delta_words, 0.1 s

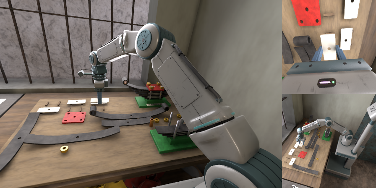R -190 378 661, 0 100 0, -26 0 96, 44. Base. Camera 462, 5 44 90, 99 -11 0

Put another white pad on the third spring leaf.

R right 40 up 36 near 18 tipaway 0 close 4
